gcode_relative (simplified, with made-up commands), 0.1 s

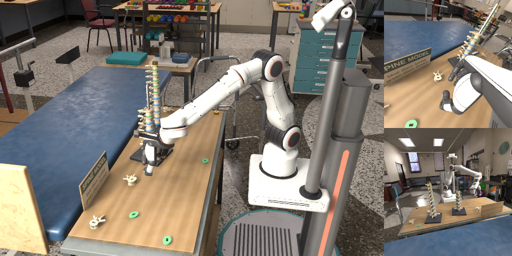R 592 277 129, 27 13 -95, 39 -92 -2, 19, tips 24 38 155, 24 95 156, 9 61 106, -14 57 94, -31 55 85. Base. Camera 231 1328 903, 15 -87 -48, -99 -17 0

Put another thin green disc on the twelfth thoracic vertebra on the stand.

G91 G1 X-4.4 Y23.8 Z-10.0 A0.0 B-0.5 C4.2 S19.7
